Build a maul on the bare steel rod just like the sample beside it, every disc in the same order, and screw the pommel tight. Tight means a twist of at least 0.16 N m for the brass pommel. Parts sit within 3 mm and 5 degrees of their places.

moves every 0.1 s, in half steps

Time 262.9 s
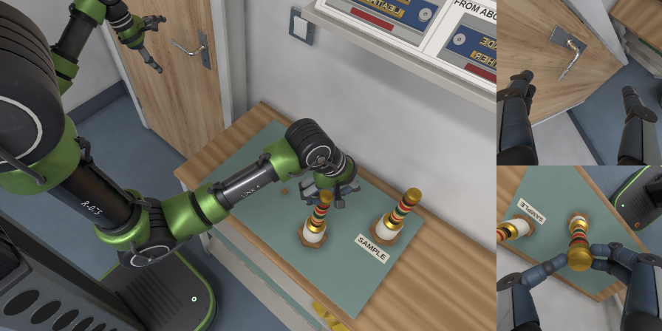C557 R543685348499600500400499492028t500477630i512522630m488521630e450648311 L430666471537576554497559419126t500575645i512426647m488426647e365648390

R497500499499630498500t500506498i500493496m500493496
R500500500499644498500
R500500500499648498500i500494497m500494497
R500500500498644501500
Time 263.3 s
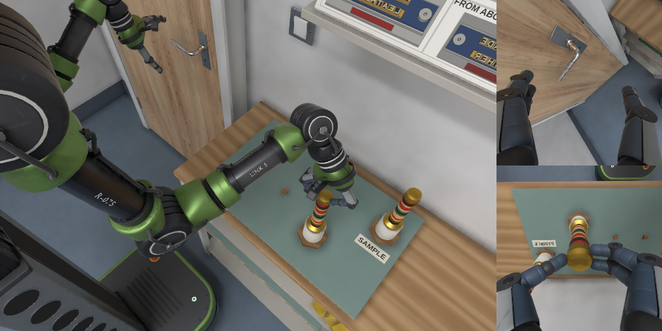C557 R543685348500600501429499570028t500477630i512522630m488521630e456647316 L430666471537576554497559419126t500575645i512426647m488426647e365648390

R499500498498618501500i500493497
R499500498498584501500t500505498i500495497m500495497
R497500499498540501500t500502499i500498499m500498499
R497500499498502501500t500499500i500501500m500501500
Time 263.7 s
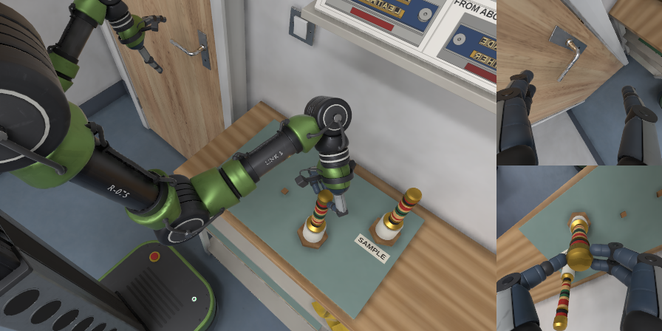C557 R543685348500600500466500594029t500476630i512522630m488522630e464644321 L430666471537576554497559419126t500575645i512426647m488426647e365648390

R497500499500448500500t500498500i500502500m500502500
R497500499501402502500t500497500i500504500m500504500
R497500499500370500500i500503500m500503500
R497498499500358500500
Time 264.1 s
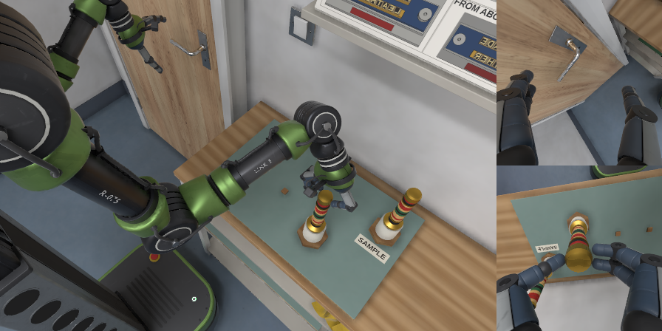C557 R543686348499600500423499564035t500473630i512525630m488525630e458646317 L430666471537576554497559419126t500575645i512426647m488426647e365648390

R497498499501356497500
R499498498501360497500
R501496497502384495500
R501496497502418495500t500501500i500496501m500496501
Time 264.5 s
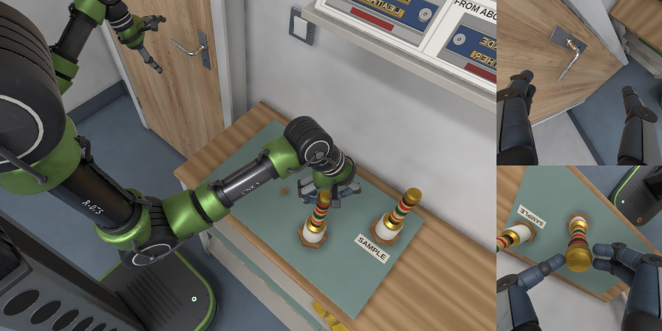C557 R543686348499600499400499494036t500473630i512525630m488525630e450648312 L430666471537576554497559419126t500575645i512426647m488426647e365648390

R499498498501462497500
R499498498502500499500t500503499i500499500m500499500
R497500499500552500500t500509496i500496498m500496498
R497500499500598500500t500502499i500498499m500498499
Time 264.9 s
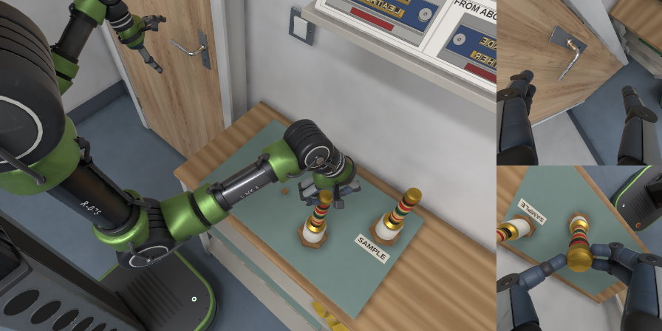C557 R543686348499600500400499498029t500476628i512522630m488522630e449648311 L430666471537576554497559419126t500575645i512426647m488426647e365648390

R498498501500630500500t500507497i500493498m500493498
R500498500499644498500t500512494i500489496m500488496
R500498500499646498500t500516491i500488495m500487494
R500496500497642499500t500515492m500489495
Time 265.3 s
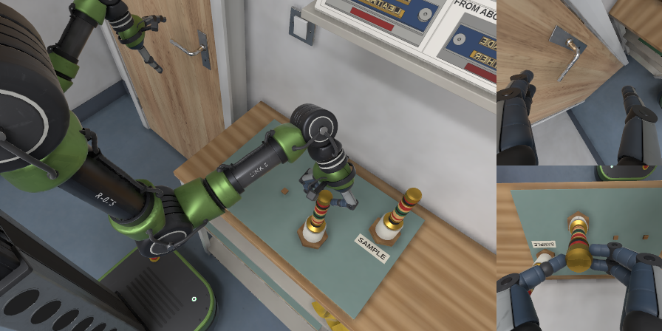C557 R543686348500600501429499570027t500476628i512521630m488520630e456647316 L430666471537576554497559419126t500575645i512426647m488426647e365648390

R499496498497616499500
R499496498497582499500t500511495i500492497m500491497
R499496498498540501500t500504498i500497499m500497499
R497496499498500501500t500499500i500501500m500501500
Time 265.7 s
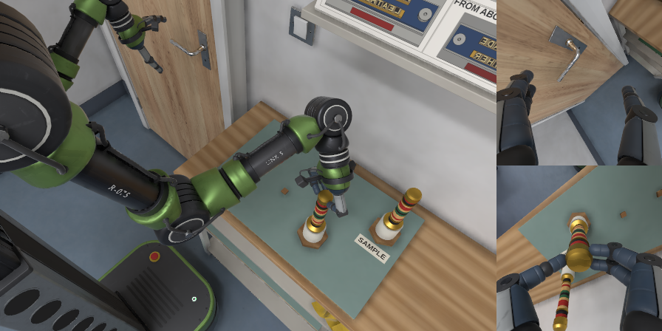C557 R543686348500600500466500594028t500476628i512521630m488521630e463644321 L430666471537576554497559419126t500575645i512426647m488426647e365648390

R497498499500448500500t500498500i500502500m500502500
R497498499500402500500t500498500i500503500m500503500
R497498499500370500500
R497498499499358498500m500501500
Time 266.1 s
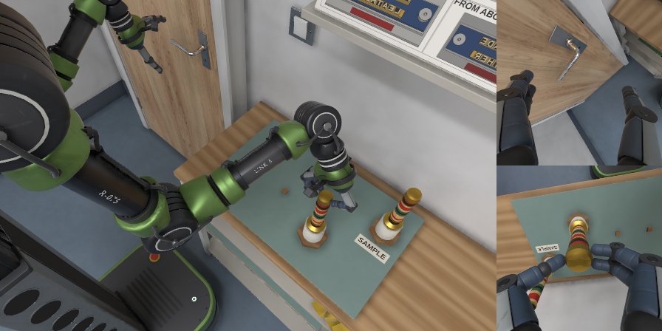C557 R543686348498600500423499564033t500473629i512524630m488523630e458646317 L430666471537576554497559419126t500575645i512426647m488426647e365648390

R497498499501354497500
R499498498501358497500
R501498497503384497500
R502498499502418495500t500499501i500497500m500498500
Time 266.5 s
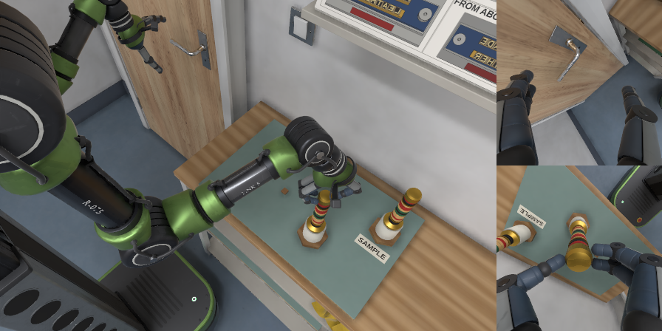C557 R543686348499600499400499501034t500473629i512524630m488523630e450648312 L430666471537576554497559419126t500575645i512426647m488426647e365648390

R499498498503462497500t500503499i500497499m500497499
R497498499501500497500t500510496i500493498m500493497
R497498499500552500500t500504500i500500501m500499500
R497500499500598500500t500501500i500498500m500498500
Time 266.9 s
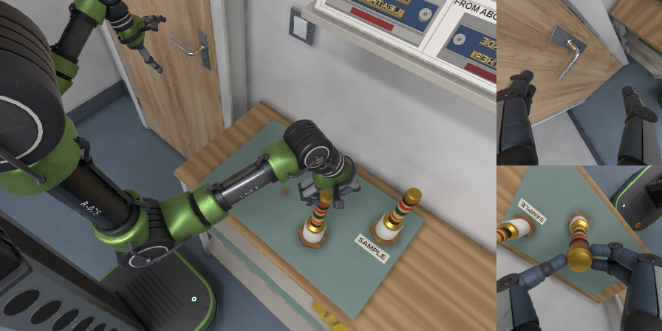C557 R543686348500600500400500492028t500476628i512522630m488521630e449648311 L430666471537576554497559419126t500575645i512426647m488426647e365648390

R498498501500630500500t500507497i500494498m500493498
R497498499500644500500t500514492i500488495m500488495
R500498500497646499500t500515491i500488494m500488494
R500498500497642499500t500515492i500488495m500488495
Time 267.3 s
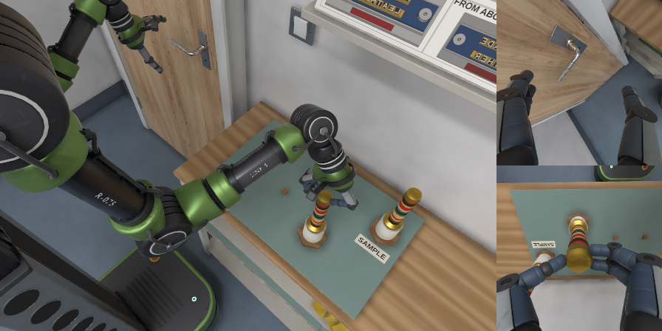C557 R543686348499600501429499570027t500476628i512521630m488520630e456647316 L430666471537576554497559419126t500575645i512426647m488426647e365648390

R502496499497616499500t500514493i500489495
R499496498497584499500t500511495i500491496m500491496
R499496496497540499500t500504499i500497499m500497499
R497496499498500501500t500499500i500501500m500501500
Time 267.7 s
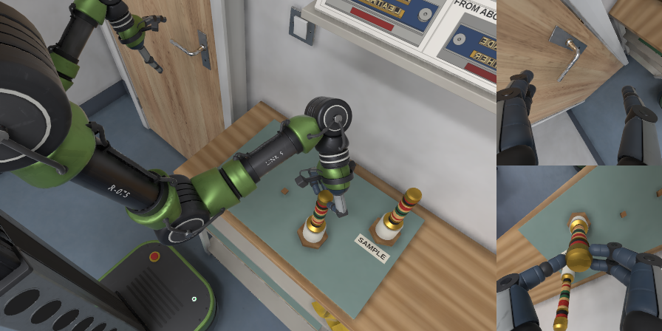C557 R543686348500600500467500594028t500476628i512521630m488520630e464644321 L430666471537576554497559419126t500575645i512426647m488426647e365648390

R497498499500446500500t500498500i500502500m500502500
R497498499500402500500t500498499i500502500m500502500
R497498499500370500500
R497498499499358498500
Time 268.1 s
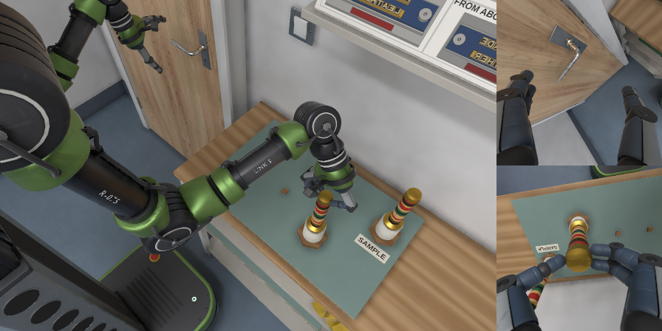C557 R543686348499600500423499564032t500473628i512523630m488522630e458646317 L430666471537576554497559419126t500575645i512426647m488426647e365648390

R497498499499354498500
R499498498501358497500
R501498497503384497500
R502498499503418497500
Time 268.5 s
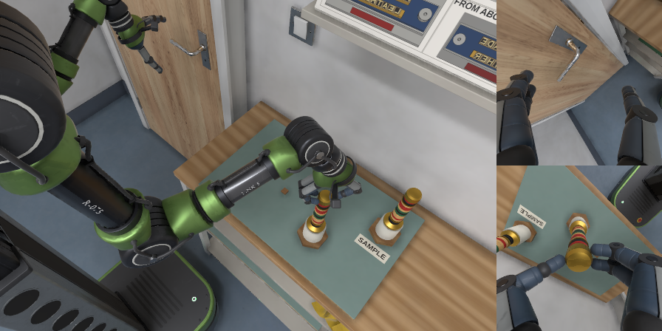C557 R543686348499600499400499494033t500473627i512523630m488523630e450648312 L430666471537576554497559419126t500575645i512426647m488426647e365648390

R500498500503454497500
R498498501501478497500i500502500m500502500
R497498499t500502501
hold
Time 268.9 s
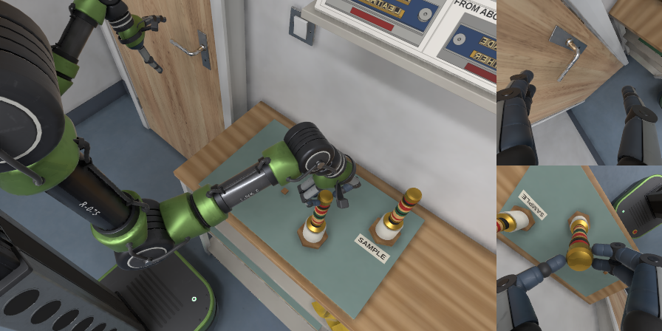C557 R543686348500600500402500480033t500474628i512525630m488524630e448648310 L430666471537576554497559419126t500575645i512426647m488426647e365648390

Rt500501501i500501500m500502500
hold
Rt500499500
hold
R497500497
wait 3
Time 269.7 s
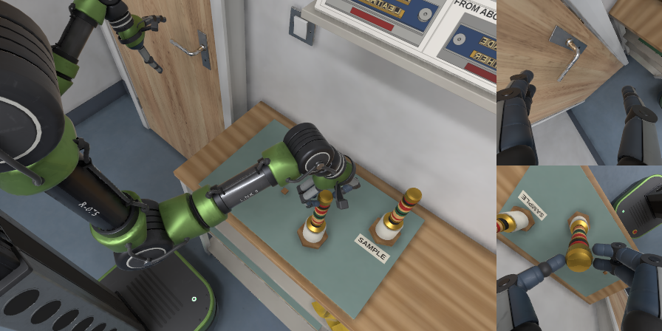C557 R543686348500600500402500480035t500474628i512525630m488526630e448648310 L430666471537576554497559419126t500575645i512426647m488426647e365648390

R497498499500508500500t500503501i500496500m500496500
R497498499500522500500t500504501m500495500
R497498499500560500500t500501500i500499500m500499500
R497500499501600502500t500505497i500497498m500497498
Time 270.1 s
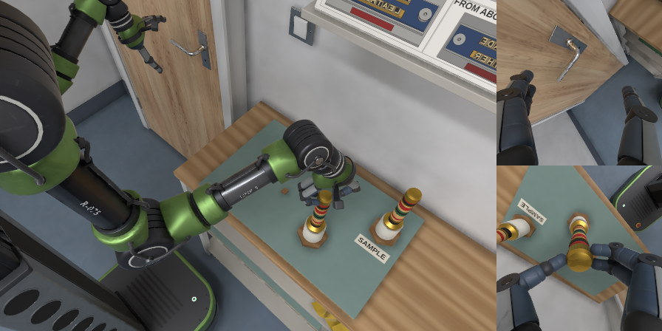C557 R543686348500600500400500499031t500475629i512523630m488523630e449648311 L430666471537576554497559419126t500575645i512426647m488426647e365648390

R497500499500630500500t500511493i500493496m500493496
R500498500499642498500t500516491i500489495m500490495
R500496500497646499500t500514492
R500496500497642499500t500515493i500488496m500488496
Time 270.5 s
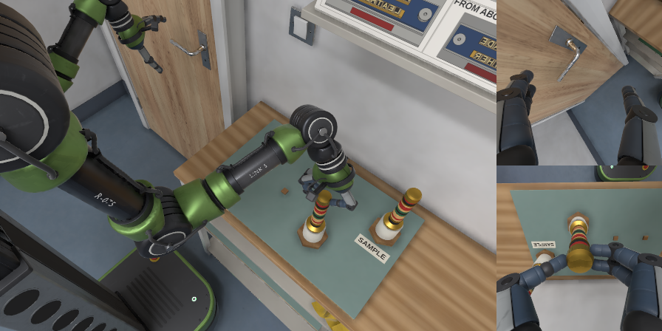C557 R543686348499600501429499570027t500478627i512522629m488522629e456647316 L430666471537576554497559419126t500575645i512426647m488426647e365648390

R500494500497616499500
R500494500497582499500t500511495i500490497m500491497
R499496498497540499500t500504498i500497499m500497499
R499496498498500501500t500499499i500501499m500501499
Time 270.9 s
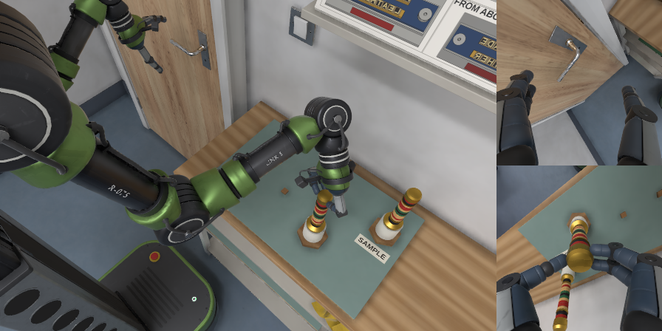C557 R543686348500600500466500594027t500477628i512522630m488522630e463645321 L430666471537576554497559419126t500575645i512426647m488426647e365648390

R497498499500448500500t500498499i500502499m500502499
R496498499500402500500
R496498499500370500500i500501500m500501500
R497498499499358498500
